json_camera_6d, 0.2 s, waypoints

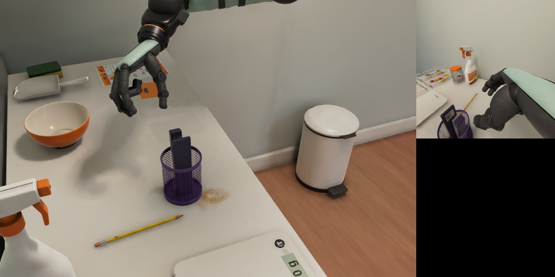R -121 -65 802, 27 96 -1, -82 22 -52, 53, tips 15 13 124, 24 81 126, 5 81 125, -11 40 66, -27 38 60. Base. Camera 1430, 0 -80 -60
{"arm": {"position": [-0.121, -0.065, 0.802], "rotation": [0.501, -0.152, -0.852, -0.823, 0.220, -0.524], "gripper": 0.053, "thumb": [0.015, 0.013, 0.124], "index": [0.024, 0.081, 0.126], "middle": [0.005, 0.081, 0.125], "ring": [-0.011, 0.040, 0.066], "little": [-0.027, 0.038, 0.060]}, "base": [0.000, 0.000, 0.000]}

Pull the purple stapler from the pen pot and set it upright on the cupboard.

{"arm": {"position": [-0.106, -0.070, 0.812], "rotation": [0.380, -0.230, -0.896, -0.879, 0.211, -0.427], "gripper": 0.054, "thumb": [0.015, 0.013, 0.125], "index": [0.024, 0.081, 0.125], "middle": [0.005, 0.081, 0.125], "ring": [-0.011, 0.040, 0.066], "little": [-0.027, 0.038, 0.060]}, "base": [0.000, 0.000, 0.000]}
